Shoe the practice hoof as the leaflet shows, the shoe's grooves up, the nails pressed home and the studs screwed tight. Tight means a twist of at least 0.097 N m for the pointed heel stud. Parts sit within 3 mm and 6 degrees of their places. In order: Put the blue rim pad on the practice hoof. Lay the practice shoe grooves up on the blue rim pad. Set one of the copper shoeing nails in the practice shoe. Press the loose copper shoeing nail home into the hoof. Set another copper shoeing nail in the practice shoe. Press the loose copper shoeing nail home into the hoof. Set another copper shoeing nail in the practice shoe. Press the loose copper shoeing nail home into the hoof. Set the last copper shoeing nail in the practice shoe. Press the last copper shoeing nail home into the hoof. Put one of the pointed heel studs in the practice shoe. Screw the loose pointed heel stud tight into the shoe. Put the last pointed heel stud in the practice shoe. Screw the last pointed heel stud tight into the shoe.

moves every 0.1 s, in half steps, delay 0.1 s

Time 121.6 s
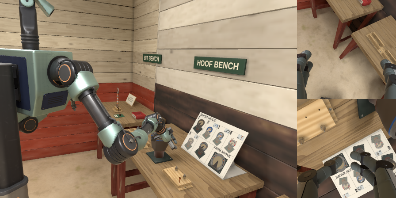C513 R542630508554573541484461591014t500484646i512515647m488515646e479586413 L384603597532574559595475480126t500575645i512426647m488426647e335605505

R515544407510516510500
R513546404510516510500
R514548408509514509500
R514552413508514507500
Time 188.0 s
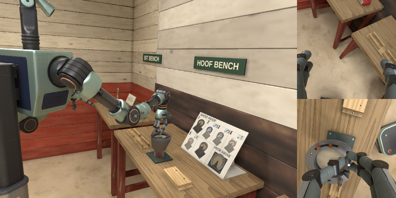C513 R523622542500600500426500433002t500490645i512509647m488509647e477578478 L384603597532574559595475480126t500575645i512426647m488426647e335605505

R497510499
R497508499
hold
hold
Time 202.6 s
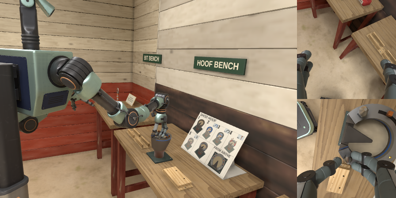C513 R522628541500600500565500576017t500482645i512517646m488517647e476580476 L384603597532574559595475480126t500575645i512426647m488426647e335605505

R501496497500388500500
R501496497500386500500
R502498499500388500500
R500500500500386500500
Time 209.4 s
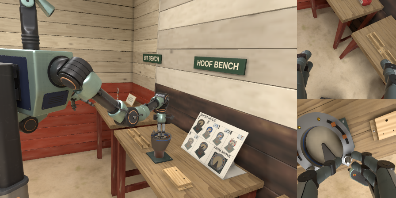C513 R522628542500600500524500403018t500482646i512517647m488517647e476579478 L384603597532574559595475480126t500575645i512426647m488426647e335605505

R495498496500386500500m500499500
R496498497500386500500
R498498496500388500500
R497496495500384500500
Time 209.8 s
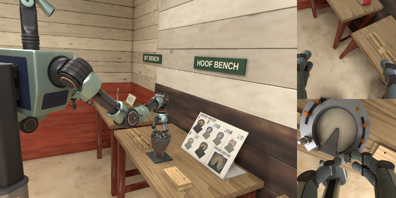C513 R522628542500600500590500457018t500482646i512517647m488517647e476580477 L384603597532574559595475480126t500575645i512426647m488426647e335605505

R499496494500386500500
R499498494500386500500
R500498496500386500500
R500498496500388500500
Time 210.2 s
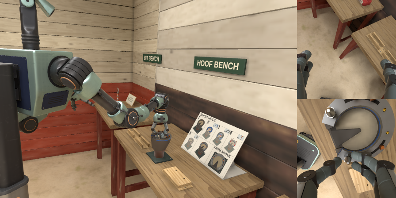C513 R522628541500600500596500527017t500482646i512517647m488517647e476580477 L384603597532574559595475480126t500575645i512426647m488426647e335605505

R501498497500388500500
R501498497500386500500
R501498497500386500500
R501496497500388500500
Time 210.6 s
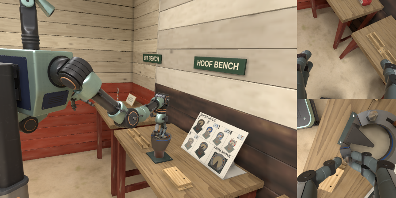C513 R522628541500600500548500587017t500482646i512517647m488517647e476580476 L384603597532574559595475480126t500575645i512426647m488426647e335605505

R501498497500386500500
R502498499500386500500
R500500500500386500500
R501498502500386500500
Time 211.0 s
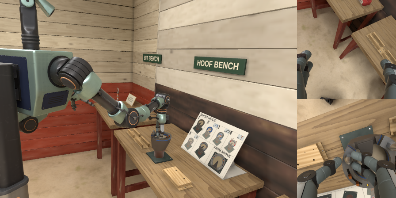C513 R523628541500600500472500596017t500482646i512517647m488517647e476580476 L384603597532574559595475480126t500575645i512426647m488426647e335605505

R499500503500386500500
R499498503500388500500
R498498501500388500500
R498498501500386500500
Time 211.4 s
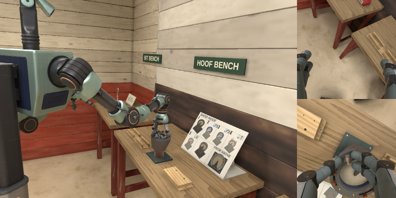C513 R523628541500600499407500538017t500482646i512517647m488517647e477579478 L384603597532574559595475480126t500575645i512426647m488426647e335605505

R497500499500410500500
R497500499502452499500
R499498498502486499500
hold
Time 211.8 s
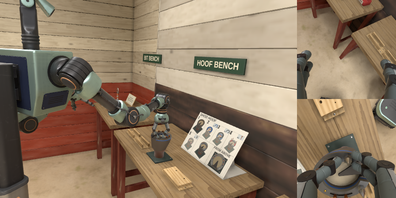C513 R523629542500600500401500487017t500482646i512517647m488517647e476579477 L384603597532574559595475480126t500575645i512426647m488426647e335605505

hold
Rt500506500i500495500m500494500
hold
Rt500506500i500495500m500494500
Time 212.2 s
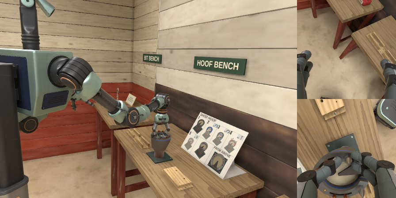C513 R523628542500600500401500487015t500483646i512516647m488516647e476579477 L384603597532574559595475480126t500575645i512426647m488426647e335605505

Rt500506500i500494500m500493500
Rt500506499i500500499m500493499
Rt500502499i500498499m500495499
Rt500509495i500493497m500493496
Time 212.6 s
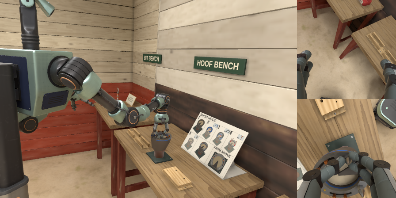C513 R523628542500600500401500487005t500489647i512513647m488510648e476579477 L384603597532574559595475480126t500575645i512426647m488426647e335605505

Rt500515492i500487495m500488494
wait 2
R496496497500512500500
R496496497500534500500
R497498495500562500500t500515493m500488495
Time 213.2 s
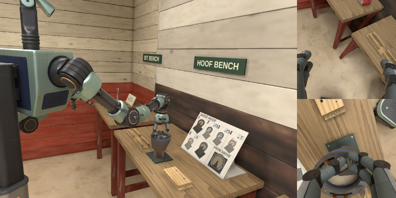C513 R523629542500600500400500493002t500490645i512511646m488509647e476579477 L384603597532574559595475480126t500575645i512426647m488426647e335605505

R497498495500586500500
R497496495500602500500i500488495
R495496496500610500500t500516492m500487494
R495498496500612500500t500517492i500487495
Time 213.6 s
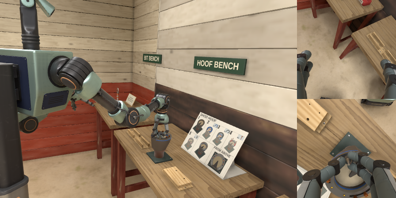C513 R523629541500600500414500552002t500490645i512511646m488509647e476580477 L384603597532574559595475480126t500575645i512426647m488426647e335605505

R495498496500612500500t500519491i500486494m500485493
R494496497500608500500t500519490i500485494
R495496498500608500500
R495498498500610500500
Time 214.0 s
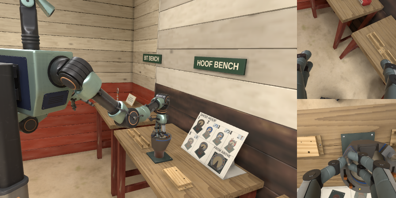C513 R523629541500600500467500594002t500491645i512511646m488509647e476580477 L384603597532574559595475480126t500575645i512426647m488426647e335605505

R495498498500610500500
R496498500500612500500
R496498500500612500500
R496498500500612500500
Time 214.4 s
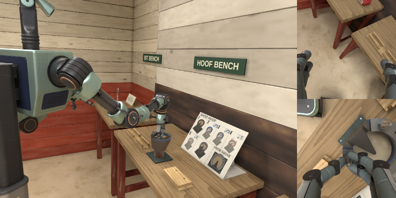C513 R522629541499600500550501586001t500491645i512510647m488509647e476580476 L384603597532574559595475480126t500575645i512426647m488426647e335605505

R496498502499612498500
R498498501499610498500
R498498501500610500500
R498498501502612499500
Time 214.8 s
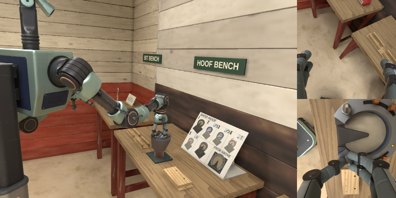C513 R522629541500600500594500535001t500491645i512510647m488509647e476580477 L384603597532574559595475480126t500575645i512426647m488426647e335605505

R500498500500612500500
R500498500500612500500
R500498500500612500500
R500498500499610498500
